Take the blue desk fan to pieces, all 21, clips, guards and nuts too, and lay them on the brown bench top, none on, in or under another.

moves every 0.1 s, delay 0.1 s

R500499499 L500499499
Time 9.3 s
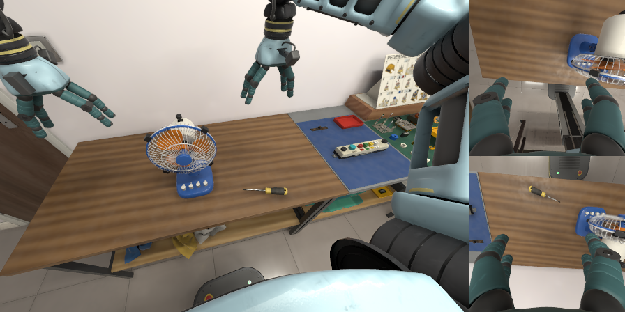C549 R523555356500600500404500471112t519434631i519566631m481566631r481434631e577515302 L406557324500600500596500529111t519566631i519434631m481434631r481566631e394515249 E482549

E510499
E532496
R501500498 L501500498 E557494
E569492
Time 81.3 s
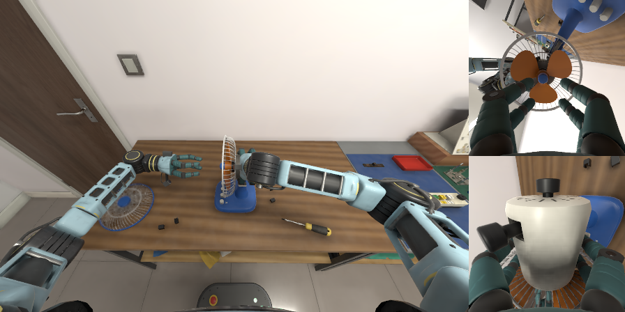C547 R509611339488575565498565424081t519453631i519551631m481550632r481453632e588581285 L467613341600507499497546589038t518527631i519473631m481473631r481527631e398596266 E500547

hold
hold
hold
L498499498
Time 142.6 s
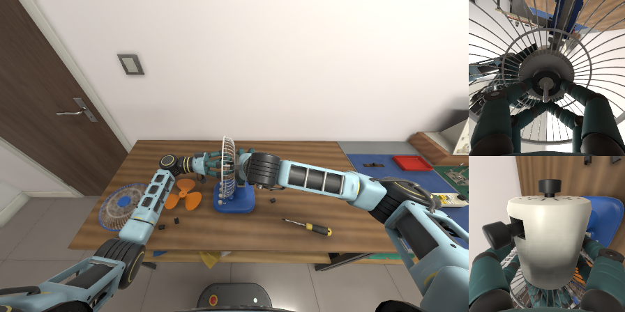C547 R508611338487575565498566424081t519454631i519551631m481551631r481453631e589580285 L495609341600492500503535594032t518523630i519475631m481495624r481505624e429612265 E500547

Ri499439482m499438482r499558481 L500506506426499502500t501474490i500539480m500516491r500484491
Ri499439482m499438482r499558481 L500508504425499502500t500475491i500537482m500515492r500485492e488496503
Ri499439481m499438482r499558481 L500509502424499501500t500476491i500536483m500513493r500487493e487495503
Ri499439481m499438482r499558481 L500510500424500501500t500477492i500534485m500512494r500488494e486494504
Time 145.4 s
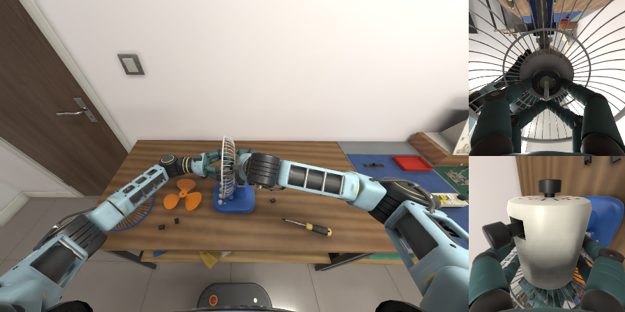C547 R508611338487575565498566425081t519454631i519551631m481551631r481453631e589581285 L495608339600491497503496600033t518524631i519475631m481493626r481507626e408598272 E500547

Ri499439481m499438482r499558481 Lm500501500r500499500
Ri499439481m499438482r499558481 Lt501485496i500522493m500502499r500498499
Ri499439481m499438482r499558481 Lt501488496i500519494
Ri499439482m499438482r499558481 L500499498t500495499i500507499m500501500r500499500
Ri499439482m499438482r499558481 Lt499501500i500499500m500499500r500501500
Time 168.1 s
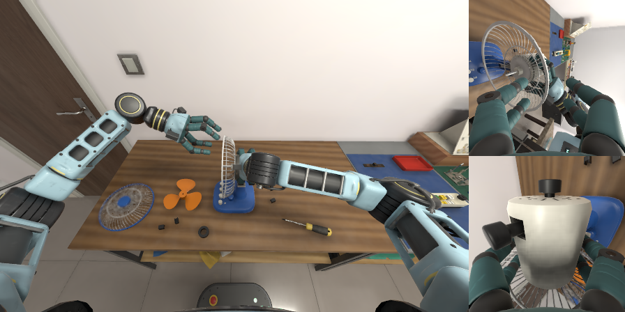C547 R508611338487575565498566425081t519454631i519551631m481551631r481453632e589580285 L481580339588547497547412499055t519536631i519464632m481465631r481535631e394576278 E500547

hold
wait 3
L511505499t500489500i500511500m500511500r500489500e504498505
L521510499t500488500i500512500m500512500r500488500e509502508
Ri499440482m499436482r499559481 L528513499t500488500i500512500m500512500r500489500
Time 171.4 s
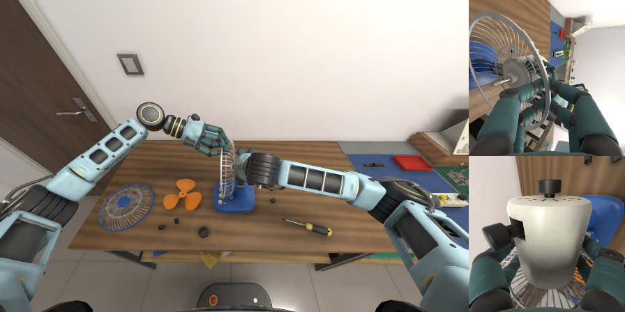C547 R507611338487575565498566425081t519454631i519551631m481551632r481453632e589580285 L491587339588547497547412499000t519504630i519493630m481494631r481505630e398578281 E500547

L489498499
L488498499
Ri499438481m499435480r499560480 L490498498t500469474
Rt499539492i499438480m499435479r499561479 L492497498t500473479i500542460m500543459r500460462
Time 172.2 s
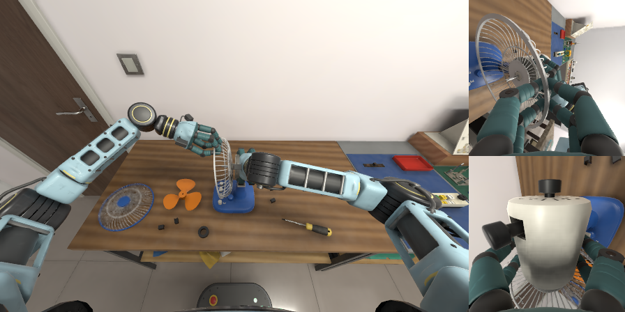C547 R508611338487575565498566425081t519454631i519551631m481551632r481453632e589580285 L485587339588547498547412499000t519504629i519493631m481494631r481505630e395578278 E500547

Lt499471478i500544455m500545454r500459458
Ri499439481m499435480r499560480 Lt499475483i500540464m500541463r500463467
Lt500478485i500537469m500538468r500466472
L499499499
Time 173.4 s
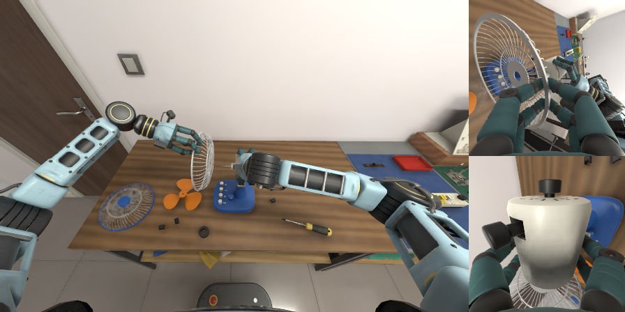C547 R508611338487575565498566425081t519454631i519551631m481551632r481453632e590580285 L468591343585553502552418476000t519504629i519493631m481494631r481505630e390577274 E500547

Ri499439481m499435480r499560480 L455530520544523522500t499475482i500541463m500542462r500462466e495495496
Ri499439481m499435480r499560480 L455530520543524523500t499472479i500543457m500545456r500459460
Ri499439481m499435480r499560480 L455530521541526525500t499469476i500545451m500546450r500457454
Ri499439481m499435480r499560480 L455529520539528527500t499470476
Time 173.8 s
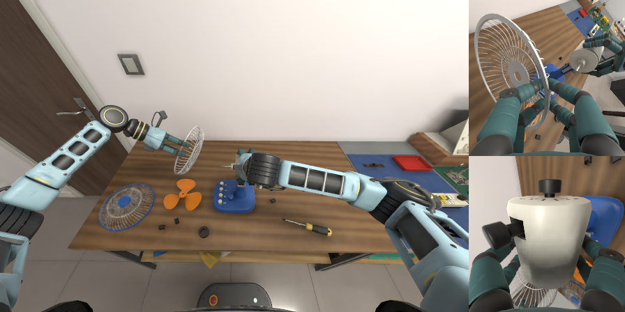C547 R508611338487575565498566425081t519454631i519551631m481551632r481453632e590581285 L451603352570569515553462424000t519504629i519493631m481494631r481505630e388576271 E500547

Ri499439481m499435480r499560480 L455529521537530528500
Ri499439481m499435480r499560480 L455529521535531529500
Ri499439481m499435480r499560480 L455530521533532531500
Ri499439481m499435480r499560480 L456530520531532532500
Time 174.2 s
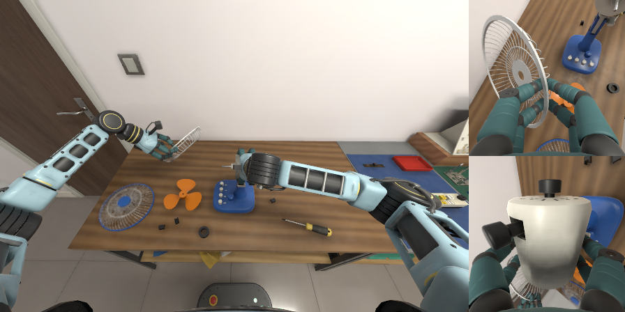C547 R508611338487575565498566425081t519454631i519551631m481551632r481453632e590581285 L435614360554580525527512404000t519504629i519493631m481494631r481504630e388576271 E500547

Ri499439481m499435480r499560480 L456530520528533533500
Ri499439481m499435480r499560480 L457530520525534534500
Ri499439481m499435480r499560480 L461531518521531531500t499471478i500546450r500458455
Ri499439481m499435480r499560480 L468532515517526527500
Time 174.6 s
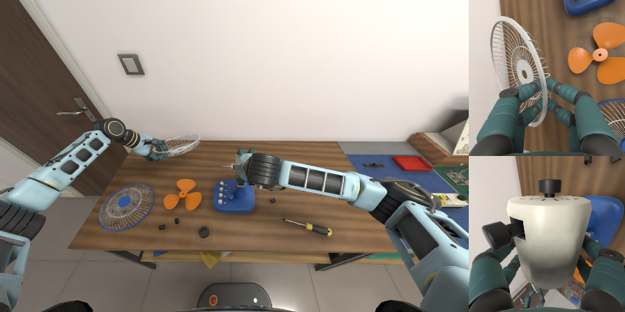C547 R508611338487575565498566425081t519454631i519551631m481551632r481453632e590581285 L421624366537587534486541410000t519503628i519493631m481493631r481504629e389576272 E500547

Ri499439481m499435480r499560480 L480535509511517518500
Ri499439481m499435480r499560480 L490537504506509510500
Ri499439481m499435480r499560480 L498539501
Ri498439481m498435480r498560480 L501539500e512512505
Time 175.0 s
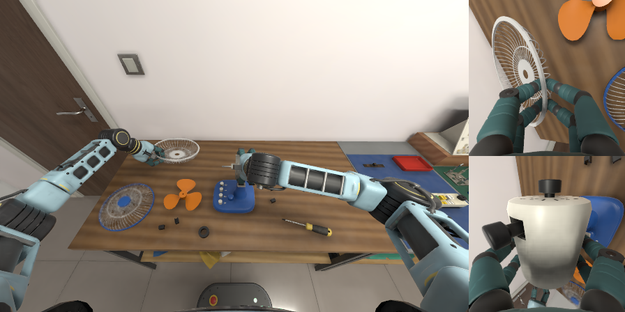C547 R508611338487575565498566425081t519454631i519551631m481551632r481453632e590581284 L412636371524589539455546423000t519503628i519493631m481493631r481504629e391579273 E500547

Ri498439481m498435480r498560480 L502540499e512512505
Ri498439481m498435480r498560480 L502540498
Ri498439481m498435480r498560480 L502540498
Ri498439481m498435480r498560480 L501537498t499471479m500547449r500458457
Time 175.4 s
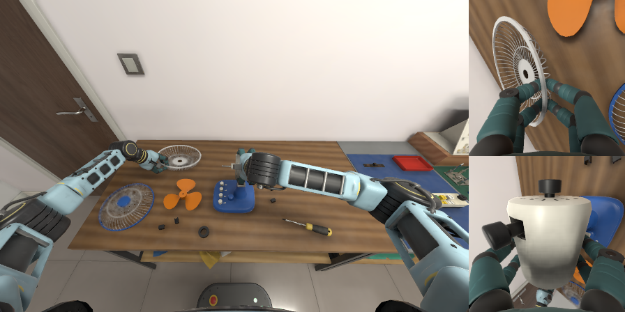C547 R508611338487575565498566425081t519454631i519551631m481551632r481453632e590580285 L412651371524589539454546424000t519503628i519493631m481493631r481504629e395583274 E500547

Ri498439481m498435480r498560480 L501530498i500546449
Ri498439481m498435480r498560480 L501520498t499473481i500545453m500546452r500460460
Ri498439481m498435480r498560480 Lt499475483i500542459m500543458r500462465
Ri498439481m498435480r498560480 L502503498t499479487i500538467m500539467r501467473
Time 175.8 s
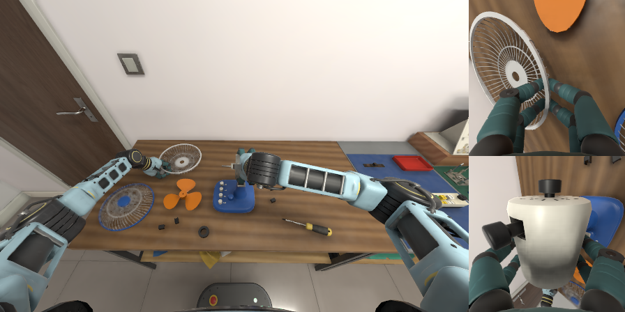C547 R508611338487575565498566425081t519454631i519551631m481551632r481453632e590580285 L412661371524588540454547424000t519504629i519494630m481494631r481505630e400587276 E500547

Ri498439481m498435480r498560480
Ri498439481m498435480r498560480 L501499498i500537468
Ri498439481m498435480r498560480
Ri498439481m498435480r498560480
Ri498439481m498435480r498560480
Ri498439481m498435480r498560480
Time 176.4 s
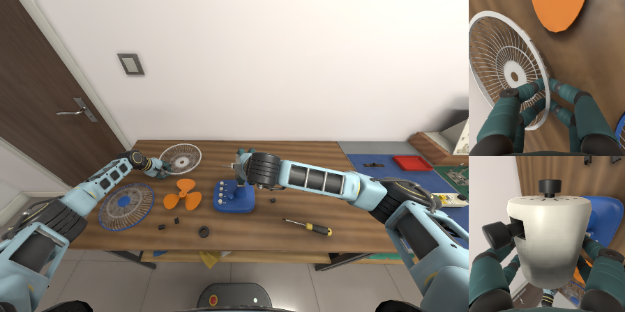C547 R508611338487575565498566425081t519454631i519551631m481551632r481453632e590580285 L412662371524588540454547424000t519505629i519494630m481494631r481505630e400587276 E500547

Ri498439481m498435480r498560480 L501497498
Ri498439481m498435480r498560480
Ri498439481m498435480r498560480
Ri498439481m498435480r498560480
Ri498439481m498435480r498560480
Ri498439481m498435480r498560480
Ri498439481m498435480r498560480
Ri498439481m498435480r498560480 Lt500489495i500522487m500523487r500481489
Ri498439481m498435480r498560480 L501497498t500499500i500499500m500499500r500499500
Ri498439481m498435480r498560480 Lt500502500i500498500m500498500r500502500
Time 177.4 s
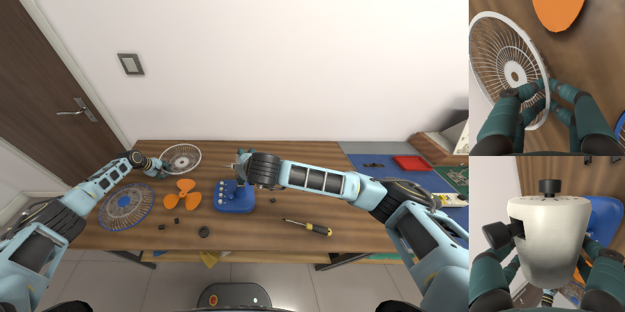C547 R508611338487575565498566425081t519454631i519551631m481551632r481453632e590580285 L412661371524588540454547424000t519505630i519494630m481494631r481506630e400587276 E500547

Ri498439481m498435480r498560480 Lt500504500i500496500m500496500r500504500
Ri498439481m498435480r498560480 L501490498t500511500i500491500m500489500r500511500
Ri498439481m498435480r498560480 L501477498t500522500i500481500m500480499r500521500
Ri498439481m498435480r498560480 L508468496502504501500t500517500i500484500m500484499r500517500
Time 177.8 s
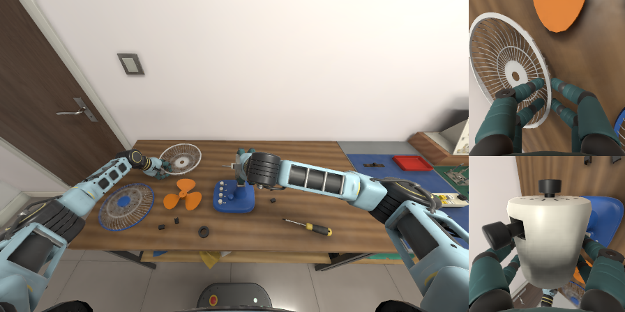C547 R508611338487575565498566425081t519454631i519551631m481551632r481453632e590580285 L411660371524588540454547424011t519514630i519486631m481486631r481513631e399587276 E500547

Ri498439481m498435480r498560480 L518467491504511502500t500510501i500490500m500490500
Ri498439481m498435480r498560480 L534475484507522504500t500502501m500497500r500504500
Ri498439481m498435480r498560480 L548484476510532506500
Ri498439481m498435480r498560480 L559491471513540507500
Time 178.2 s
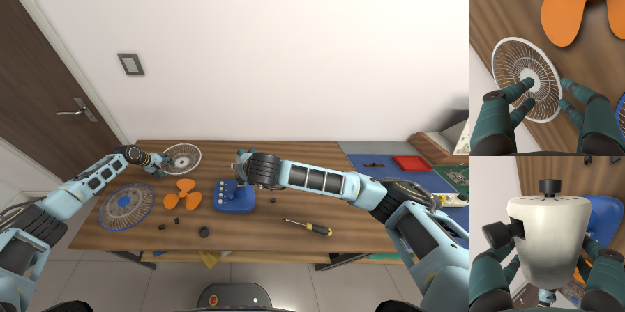C547 R508611338487575565498566425081t519454631i519551631m481551632r481453632e590580285 L418650368527587541442549434037t519527631i519474631m481473631r481527631e394584272 E500547

Ri498439481m498435480r498560480 L565495469516543508500e492502487
Ri498439481m498435480r498560480 L567496468518544508500e495502490
Ri498439481m498435480r498560480 L567497468519543507500
Ri498439481m498435480r498560480 L567496467520543507500
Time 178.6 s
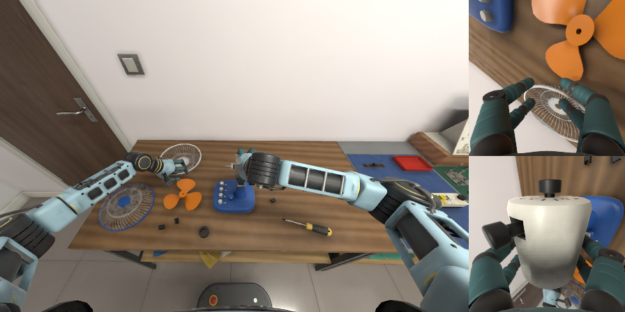C547 R508611338487575565498566425081t519454631i519551631m481551632r481453632e590581285 L439649359539583540416550478037t519527631i519473631m481473631r481527631e390585267 E500547

Ri498439481m498435480r498560480 L567496468522542507500
Ri498439481m498435480r498560480 L567496468524542507500
Ri498439481m498435480r498560480 L567496468525541507500
Ri498439481m498435480r498560480 L567496468526539507500
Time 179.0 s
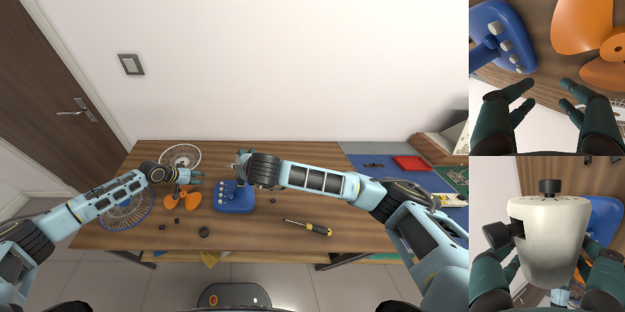C547 R508611338487575565498566425081t519454631i519551631m481551632r481453632e589581285 L461648349551576539415541532037t519527631i519473631m481473631r481527631e390587266 E500547

Ri498439481m498435480r498560480 L566496469527538507500
Ri498439481m498435480r498560480 L566496468529537507500
Ri498439481m498435480r498560480 L566496468530537507500
Ri498439481m498435480r498560480 L555496473525530505500
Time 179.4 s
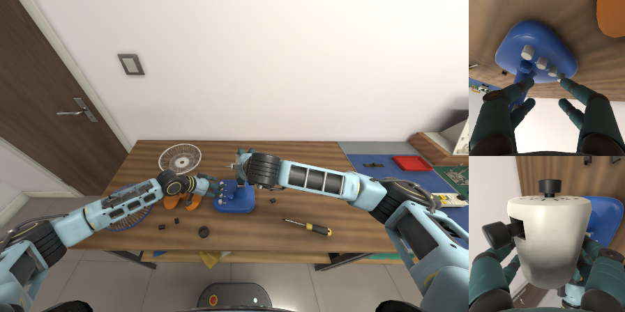C547 R508611338487575565497566425081t519454631i519551631m481551632r481453632e589581285 L483647338562569537436517575037t519527631i519473631m481473631r481527631e394591266 E500547

Rt500539492i498439481m498435480r498560480 L535497483516518503500
Ri498439481m498435480r498560480 L516498492507508501500
Ri498439481m498435480r498560480
Ri498439481m498435480r498560480
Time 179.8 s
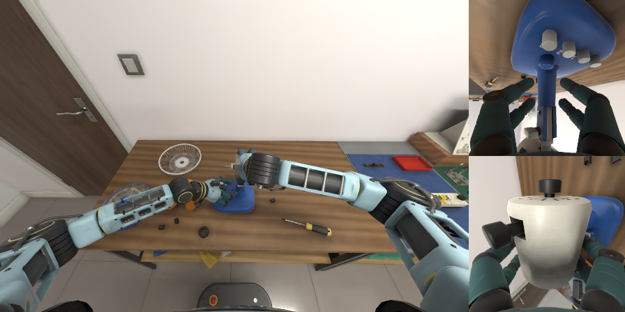C547 R508611338487575565497566425081t519454631i519551631m481551632r481453632e589581285 L494646333567565536454499589037t519527631i519473631m481473631r481527631e397593268 E500547

Ri498439481m498435480r498560480 L500499498
Ri498439481m498435480r498560480
Ri498439481m498435480r498560480
Ri498439481m498435480r498560480
Ri498439481m498435480r498560480
Ri498439481m498435480r498560480
Ri498439481m498435480r498560480
Ri498439481m498435480r498560480
Ri498439481m498435480r498560480
Ri498439481m498435480r498560480
Ri498439481m498435480r498560480
Ri498439481m498435480r498560480 L501500499
Ri498439481m498435480r498560480
Ri498439481m498435480r498560480 L501500499
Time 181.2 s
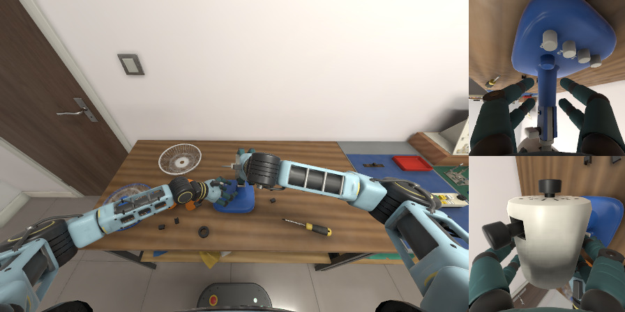C547 R508611338487575565497566425081t519454631i519551631m481551632r481453632e589581285 L494646333568565535454500589037t519527631i519473631m481473631r481527631e397593268 E500547

Ri498439481m498435480r498560480
Ri498439481m498435480r498560480
Ri498439481m498435480r498560480
Ri498439481m498435480r498560480
Ri498439481m498435480r498560480 L501501499
Ri498439481m498435480r498560480 L504508501
Ri498439481m498435480r498560480 L506517503500501500500
Ri498439481m498435480r498560480 L509522504
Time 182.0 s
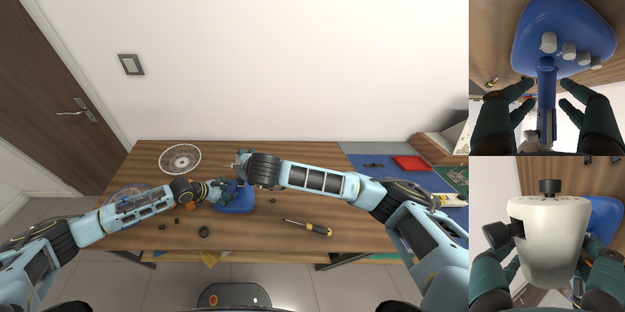C547 R508611338487575565497566425081t519454631i519551631m481551632r481453632e589581285 L494647333568565535454500589037t519527631i519473631m481473631r481527631e398594268 E500547

Ri498439481m498435480r498560480 L508522504
Ri498439481m498435480r498560480 L507517502
Ri498439481m498435480r498560480 L505512501
Ri498439481m498435480r498560480 L503507500
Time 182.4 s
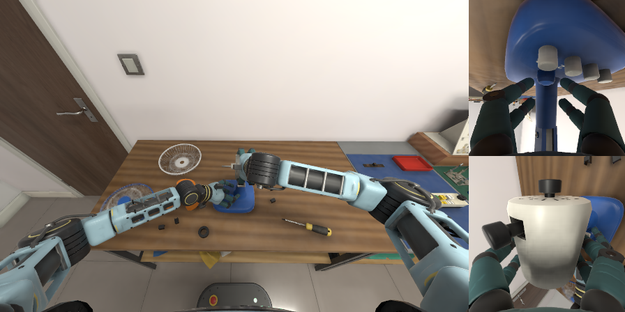C547 R508611338487575565497566425081t519454631i519551631m481551632r481453632e589581285 L497654335568565534455500589037t519527631i519473631m481473631r481527631e402596270 E500547

Ri498439481m498435480r498560480 L502503499
Ri497439481m498435480r498560480
Ri497439481m497435480r498560480
Ri497439481m497435480r498560480
Ri497439481m497435480r497560480
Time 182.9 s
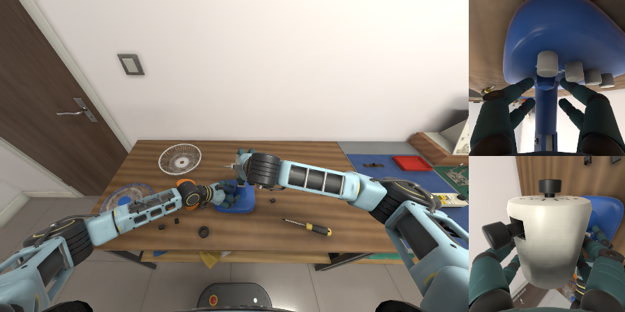C547 R508611338487575565498566425081t519454631i519551631m481551632r481453632e589581285 L497656335568565535455500589037t519527631i519473631m481473631r481527631e403597270 E500547

Ri497439481m497435480r497560480 Lt500495500i500505500m500505500r500491500
Ri497439481m497435480r497560480
Ri497439481m497435480r497560480 Lt500495500i500505500m500505500r500496500
Ri497439481m497435480r497560480 Lt500495500i500505500m500505500r500496500
Ri497439481m497435480r497560480 Lt500496499i500505499m500505499r500496499
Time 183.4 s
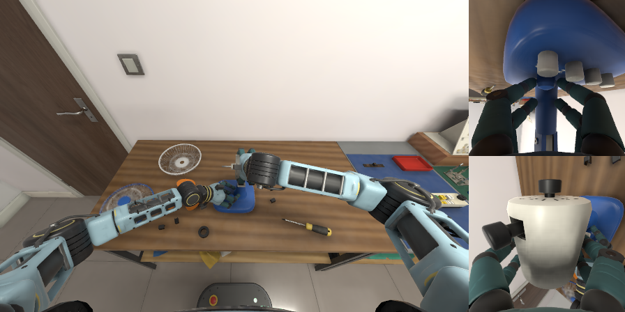C547 R508611338487575565498566425081t519454631i519551631m481551632r481453632e589581285 L497656335568565535455500589027t519522631i519478631m481478631r481520631e403597270 E500547

Ri497439481m497435480r497560480 Lt500487495i500520493m500520493r500480493
Ri497439481m497435480r497560480 Lt500479491i500531485m500530485r500470485
Ri497439481m497435480r497560480 Lt500484494i500525489m500521491r500478490
Ri497439481m497435480r497560480 Lm500513494r500489495
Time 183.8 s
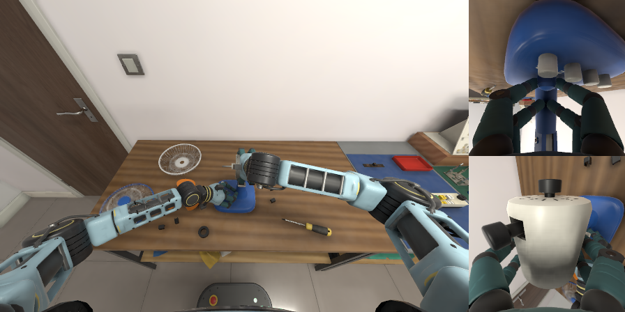C547 R509611339487575565498566425081t519454631i519551631m481551632r481453632e589581285 L497656335568565534455500589019t519518630i519482630m481492627r481504625e403597270 E500547

Ri497439481m497435480r497560480 L501497500t500487495i500520491m500508496r500495498
Ri497439481m497435480r497560480 L499495499t500490496i500517493m500505498r500498499
Ri497439481m497435480r497560480 L498493498t500492498i500514495m500502500r500500501
Ri497439481m497435480r497560480 L497492497t500493498i500512496m500501500r500502501
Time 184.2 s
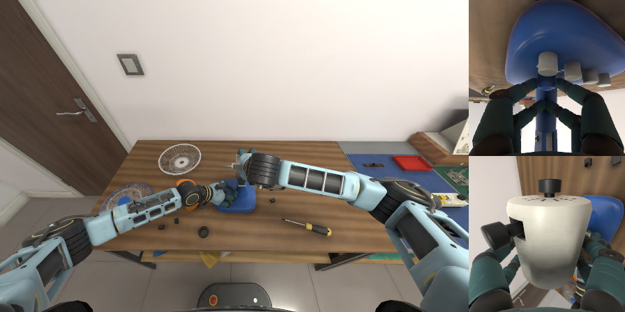C547 R509611339488574566498566425081t519454631i519551631m481551632r481453632e589580285 L497656335568565535455500589020t519518630i519482630m481492627r481504626e402597270 E500547

Ri497439481m497435480r497559480 L496491497t500494498i500511496m500499500r500502501
Ri497440481m497435480r497559480 L497491497t500494498i500509497m500499500r500503501
Rt500538493i497440482m497435481r497559481 Lt500495499i500508498m500498501
Ri497440482m497435481r497559481 Lr500502501
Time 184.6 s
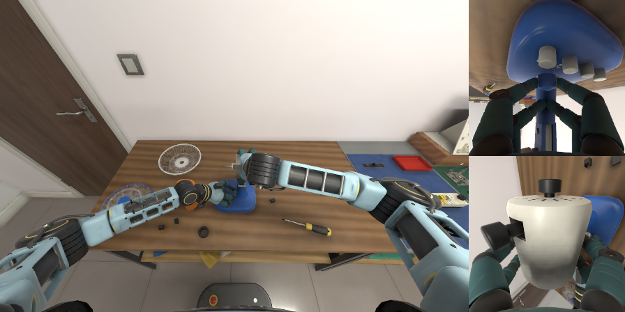C547 R509611338488574566498566425081t519454631i519551631m481551632r481453632e589580285 L496653334568565535455500589021t519519630i519482630m481491627r481507627e401596270 E500547

Ri497440482m497436481r497559481 Lt500494498i500510497m500499500r500500501
Rt500539493i497439481m497435480r497560480 Li500509497
Rt500539492i497439480m497434479r497560479 Lt500495498i500508497m500499500r500501500
Ri497438480m497434479r497561479 Lt500496499m500498501r500502500
